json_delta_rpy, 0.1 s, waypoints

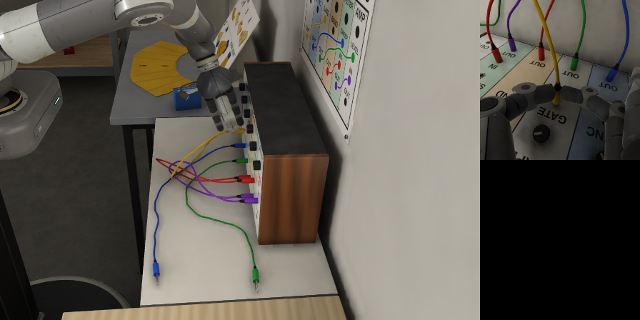R 587 196 147, 37 -29 -88, -9 94 -34, 5, tips 0 -18 159, 30 105 172, 0 11 161, -30 95 176. Camera 563 -949 835, 3 82 -57, 100 -2 3

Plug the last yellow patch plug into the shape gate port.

{"arm": {"position": {"x": -0.2, "y": 0.1, "z": -0.2}, "rotation": {"roll": 0.1, "pitch": -0.1, "yaw": 0.0}, "grip": 0.02, "thumb": {"thumb_x": 0.0, "thumb_y": -1.0, "thumb_z": 0.5}, "index": {"index_x": 0.0, "index_y": 1.9, "index_z": -1.5}, "ring": {"ring_x": 0.0, "ring_y": 0.3, "ring_z": -0.1}}}
